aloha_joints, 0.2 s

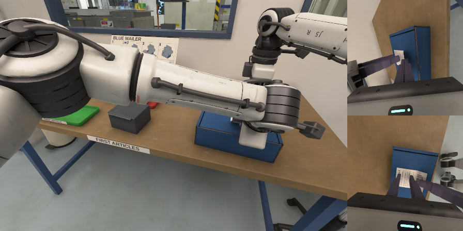R joints 111 20 -110 46 -68 94 -49, 616 -230 108, 2 -1 -100, -95 31 -2, 31. L joints 112 -13 -105 79 64 -64 -3, 555 -201 104, 73 -24 -64, -61 20 -77, 0. Torso joints 206. Base. Head 2 34. Camera 159 3 394, 83 3 -56, 3 -100 0
[1.956, -0.234, -1.838, 1.374, 1.110, -1.115, -0.046, 0.00, 1.943, 0.350, -1.924, 0.803, -1.184, 1.646, -0.848, 0.24, 0.206, 0.000, 0.000, 0.000, 0.034, 0.592]

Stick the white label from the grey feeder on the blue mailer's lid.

[1.959, -0.231, -1.835, 1.380, 1.110, -1.117, -0.042, 0.09, 1.919, 0.348, -1.924, 0.826, -1.192, 1.610, -0.824, 0.24, 0.206, 0.000, 0.000, 0.000, 0.034, 0.593]
